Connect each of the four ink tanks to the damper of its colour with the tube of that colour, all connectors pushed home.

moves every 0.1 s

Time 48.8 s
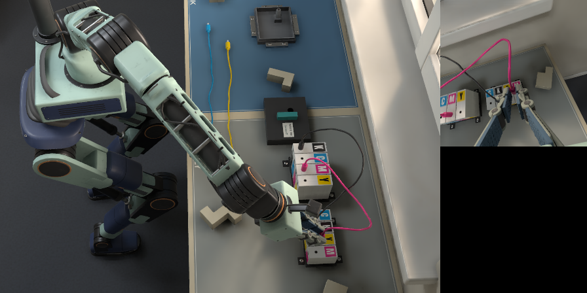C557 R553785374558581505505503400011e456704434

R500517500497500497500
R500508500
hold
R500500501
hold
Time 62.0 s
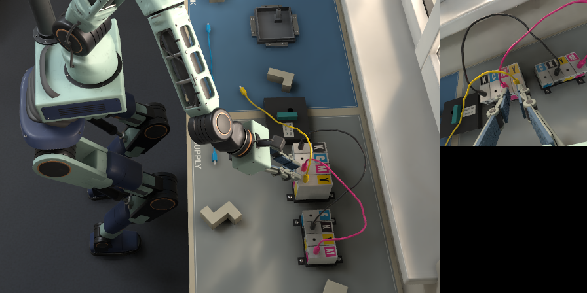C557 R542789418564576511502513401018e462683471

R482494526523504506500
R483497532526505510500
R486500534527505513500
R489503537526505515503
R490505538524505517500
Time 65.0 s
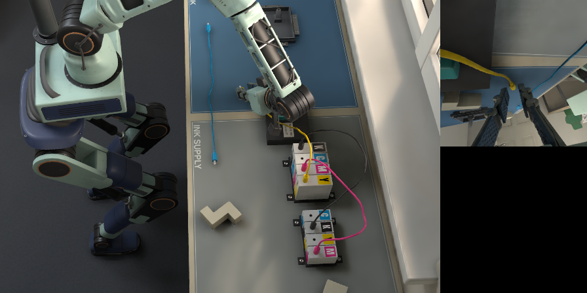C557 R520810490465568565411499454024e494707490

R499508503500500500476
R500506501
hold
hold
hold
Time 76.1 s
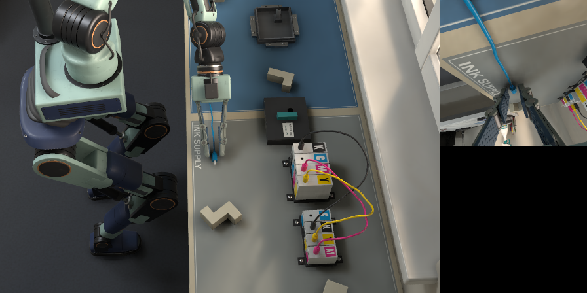C557 R499812446506567426600500508020e464719566

R500504500
hold
hold
hold
hold
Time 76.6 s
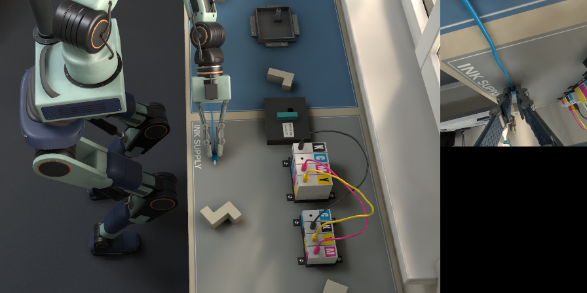C557 R499812446506567426600500508011e464719566

R501495502501500498500
R504488505502501495500
R509482505503503490500
R515480503504505484500
R520479498507507479500
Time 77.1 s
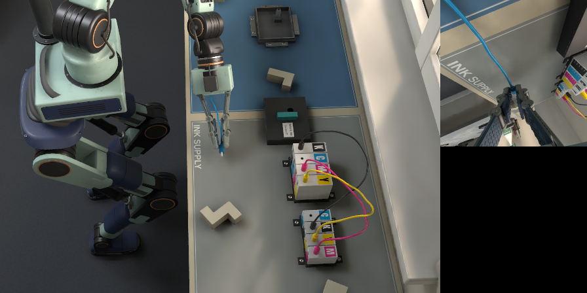C557 R504804447515569429598480502011e459711564

R523480495509508476500
R525481492512508475500
R525482491514509475500
R523483489517510477500
R523484489519511479500
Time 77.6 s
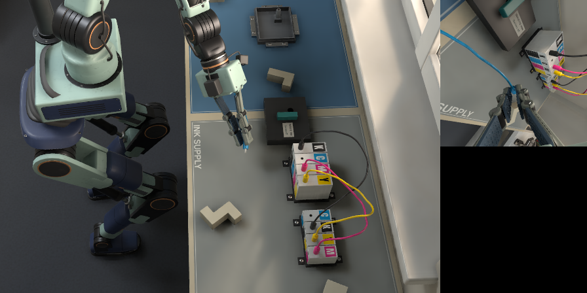C557 R517794443536575445578443473011e454683534

R521484487520511481500
R521484487522512483500
R520484487523513485500e487487455
R520484488523513487500e497495471
R520484489524513488500
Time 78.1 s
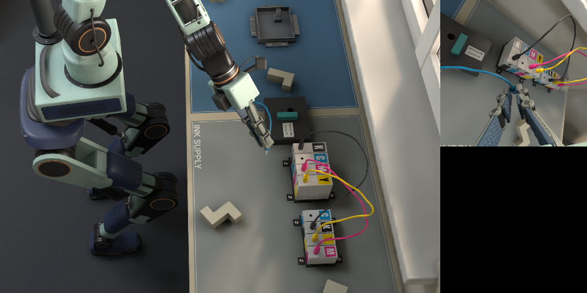C557 R529786436548582468549445432011e447672507

R520485489525514489500
R520488490525515490500
R520489491524515489500
R520491492524514488500
R520493494523513489500
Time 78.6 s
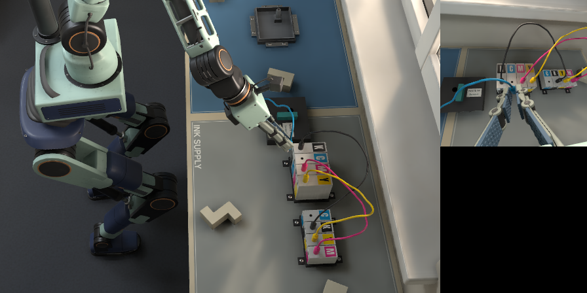C557 R540780431559581492517479404011e457676499

R519495496519510490500
R516497498515508492500
R513498499511505494500e513507494
R509500500506502497500
R505500500502501499500
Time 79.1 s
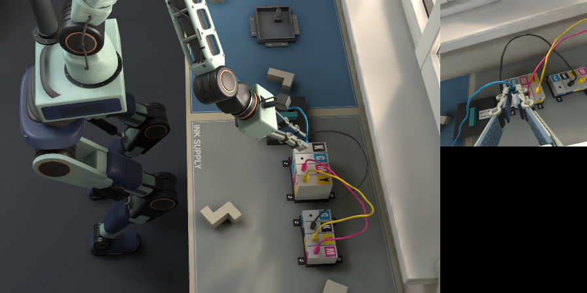C557 R547779430567574503505499400011e465680494

hold
hold
hold
hold
R500510500
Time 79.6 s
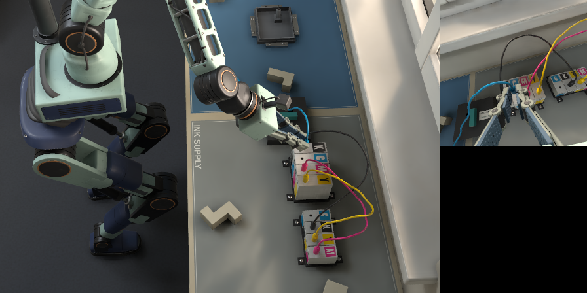C557 R548779430567574503505499400011e465680494

R500519499500500499500
R500522499
R499519500
R499515500
R500512500
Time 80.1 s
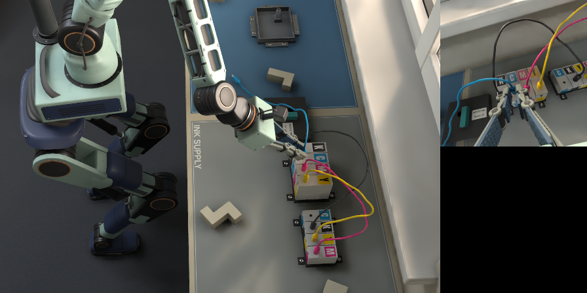C557 R547789430567574503505499400011e471683491

R500511500
R500512500
R500515500
R500517500
hold
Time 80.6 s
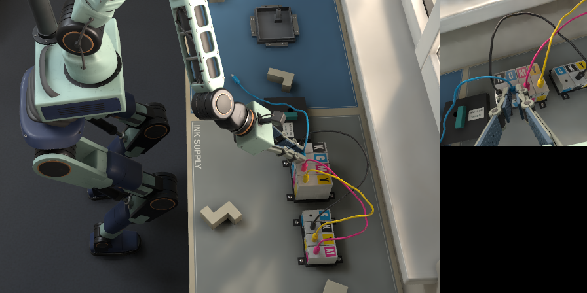C557 R547793430569572503505499400011e473685490

R500510500
R500505500
R500500500
R500499500
hold
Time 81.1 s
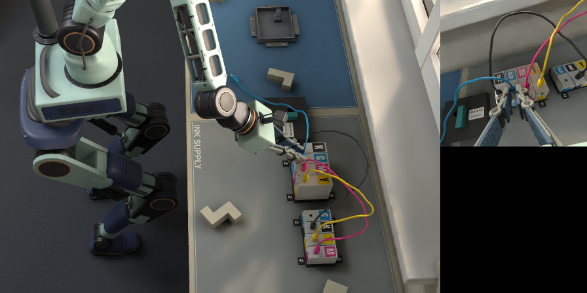C557 R547792430567574503505499400011e473685490

hold
R499500500500500500510
R499500500500500500506
hold
hold
R497497500502500500500
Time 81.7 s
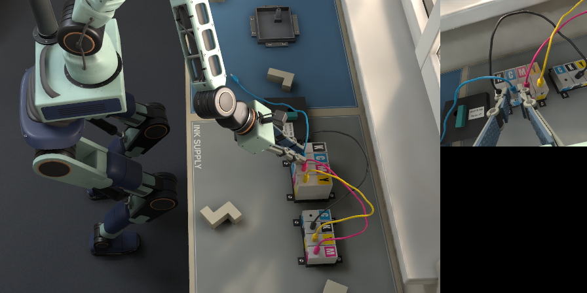C557 R547792430567574503505499400018e473685490

R491493502504501501500
R485490505508501501500
R481490512513501502500e492495497
R480492517519502504500
R481494525525502507500
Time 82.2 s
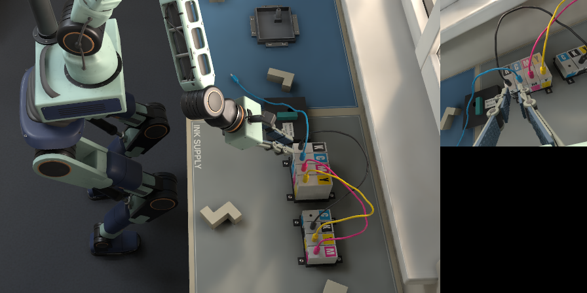C557 R539788435565574515502519402018e468682489

R482497530528503510500
R485501533528503513500
R487504535526502515503
R488506536525502519500e518513497
R488506536523502522500e520515501
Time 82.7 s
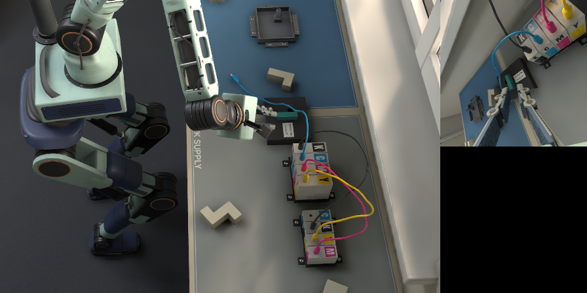C557 R530788452547573549484561423018e473685485

R490507536520502524500e519515503
R490508536517502525500e519515505
R491509535514502527500e520515508
R491509534511502529504e520516511
R491509533507502529500e519517514
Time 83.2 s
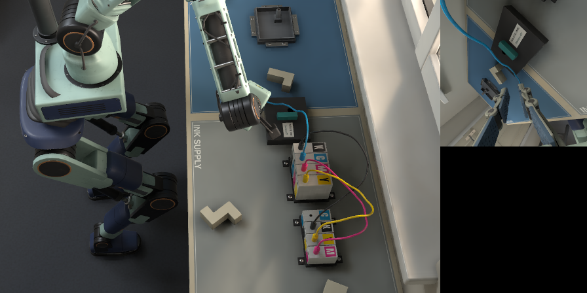C557 R525792471514572568448564443022e483693489

R491511533504502530500e518518518
R491511532501501530500e518519521
R491512532498501530500
R492514531495501528500
R492515529493501525500
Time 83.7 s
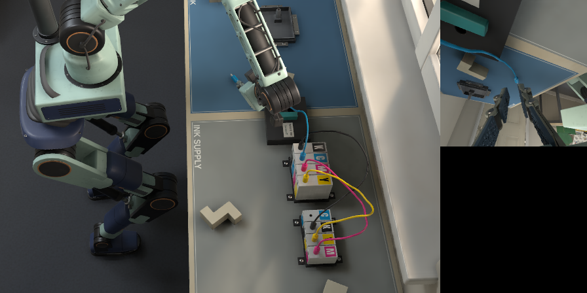C557 R520799489476570568420525445022e492704502

R493515525493501521500
R494513519495501514500
R496510513497500508500
R498507508498500504500
Re502504505
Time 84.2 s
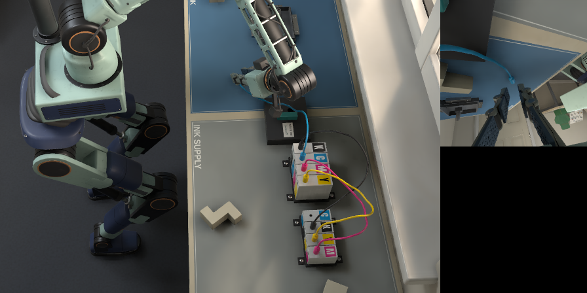C557 R517805499459568561417499445022e495710510

hold
hold
hold
R498505503499501500500
R496510505
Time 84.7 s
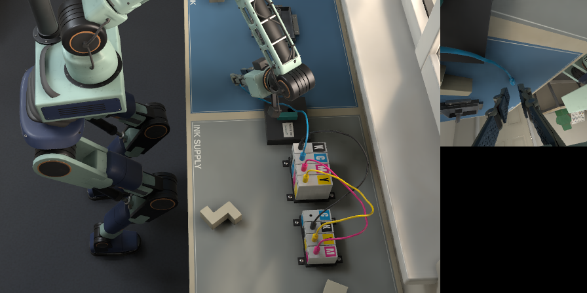C557 R516807499460568561416499446022e496710511

R496512506500501500500
R497512504
R498510503
R498508503500500500478
R499507502
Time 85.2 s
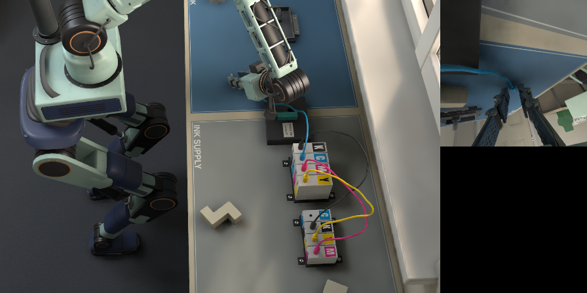C557 R515812501460568562416499446020e497712512

R500505501
R500502500
hold
hold
hold
hold
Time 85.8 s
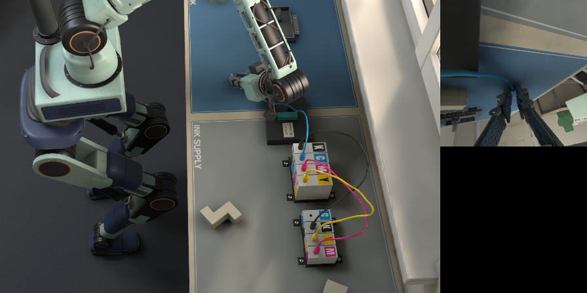C557 R515813502460568562416499446011e497713512

R502493495500500498500
R505483489501500495500
R508473482503500491500e492485488
R511467476505499488500
R513464472505499484500
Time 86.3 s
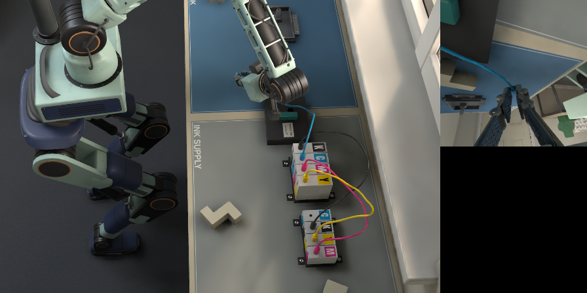C557 R518802494469570565417512446011e493706507

R514462467505499480500
R515461465504498477500
R515463465502498478500e483480480
R515464464498498478500e483482484
R516465463496498478500e482483485
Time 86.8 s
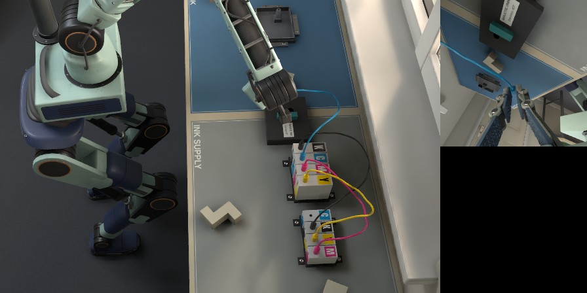C557 R527781475496574567431547444011e484694495

R516466462494497479500e483486486
R516467460492496480500
R516468458490496481500
R516471458489496483500
R516473456488496484500
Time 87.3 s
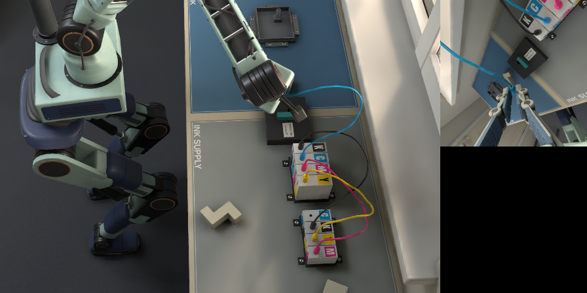C557 R536764453520581556456558431011e476688487

R515475454487496486500e496499489
R513478453486495487500e500502488
R511483452485494488500
R508488449485494489500
R504495450486495489500
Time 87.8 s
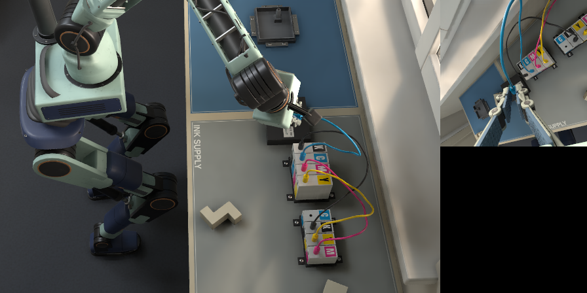C557 R543752426535586537477546414011e476689478

R499505451487495489500
R493514453486494489500e498504487
R489524460486494488500e497500494
R487533466486495487500
R489541474485496486500
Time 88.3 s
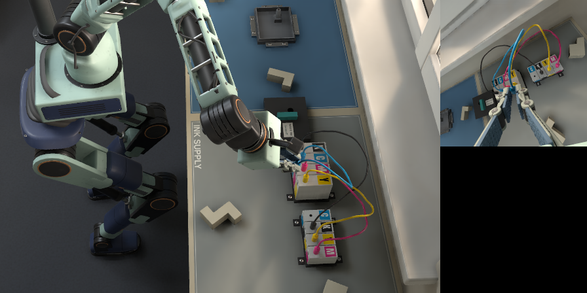C557 R539762403551584520496526403011e474690471

R494546481485496486500
R505545489487497489500
R516540494489498492500e510509498
R524534498492499494500e514513499
R526524501496500496500e514512499
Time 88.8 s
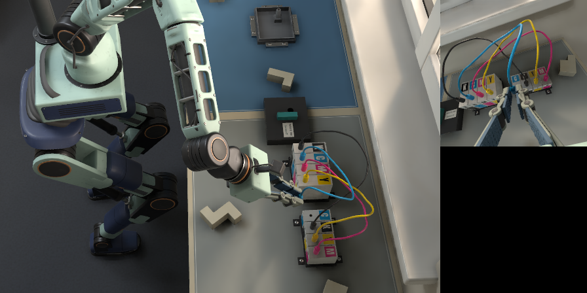C557 R544784396566574506505504400011e476693468

R522513502498500498500
R517506502
R509503501
hold
hold
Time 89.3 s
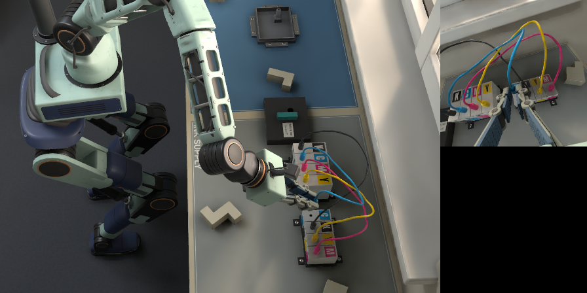C557 R551788397568573505505502400011e480697468

hold
R500510500
R500519499499500500500
R500522499
R499519500
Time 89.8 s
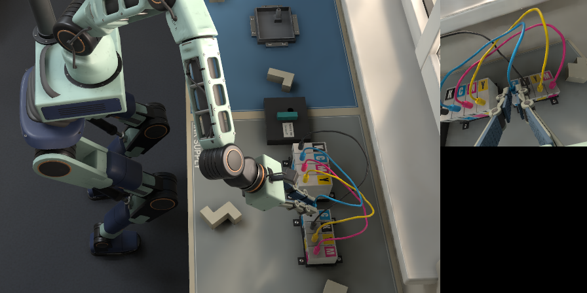C557 R551794397568573505505501400011e481699466

R500514500
R500512500
R500512500
R499512500
R500515500
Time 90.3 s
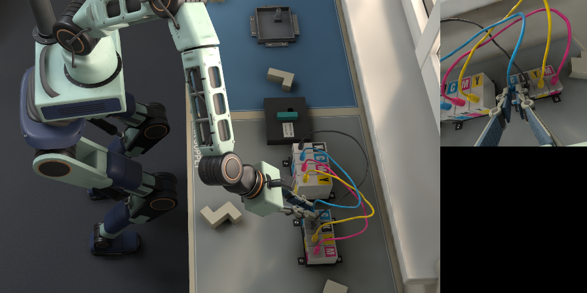C557 R551800397569573504505501400011e482701464

R500517500
R500516500
R499510500
R499505500
R499501500
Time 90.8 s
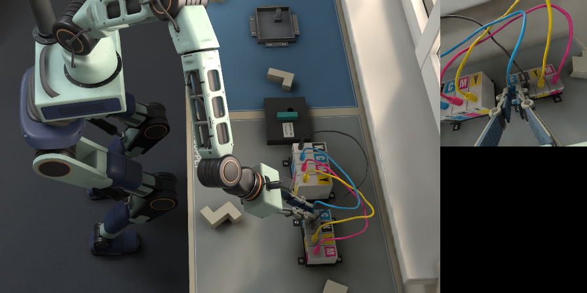C557 R551801397569572504505501400011e482702464

R499500500
hold
hold
R499500500500500501510
R499500500500500501506
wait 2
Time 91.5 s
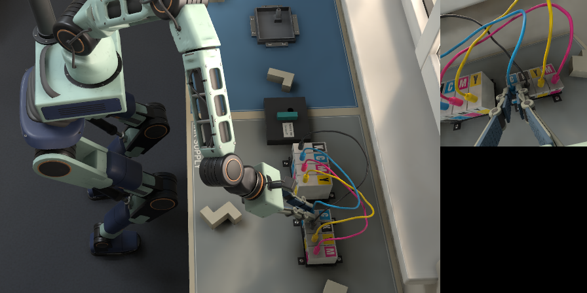C557 R551801397568573504505501400011e483702464

hold
hold
hold
hold
R497496500
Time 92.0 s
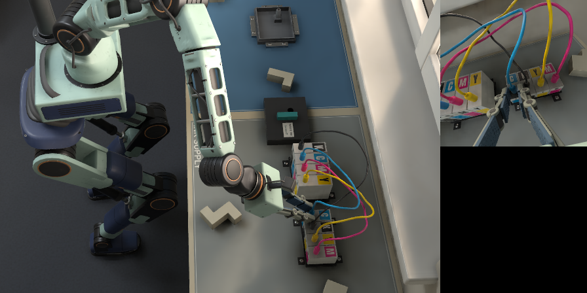C557 R551801397568574504505501400018e483702464

R489491499e496494504
R481484499500500500507
R475478499
R470475498500500500528
R467473499
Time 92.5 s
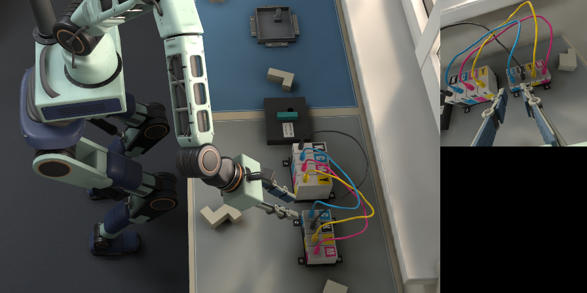C557 R538791396568573504505501400036e476694466

R469473499501500500540
R473476499
R479483499
R487488499
R492494499
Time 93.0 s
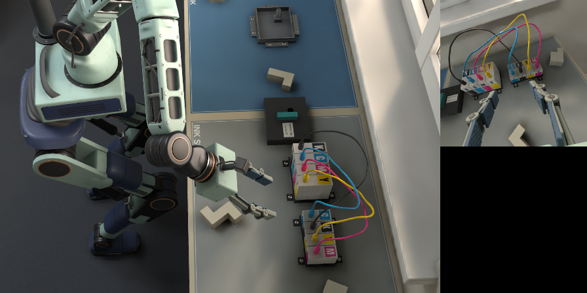C557 R526780395568573504504502400070e467687469

R497497500
hold
hold
hold
hold
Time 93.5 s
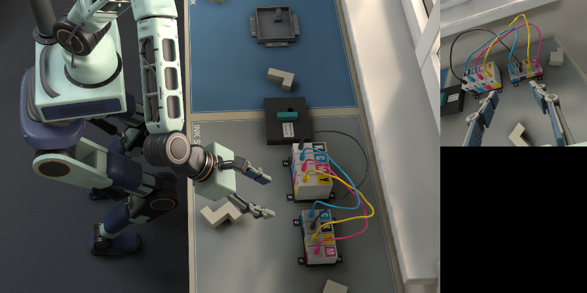C557 R526780395568573504505502400070e467686469

hold
hold
hold
hold
hold
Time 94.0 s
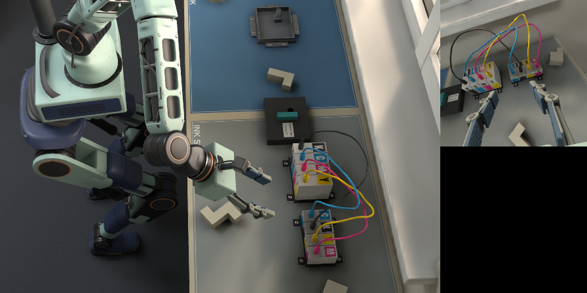C557 R526780395568573504505502400070e467686469

done
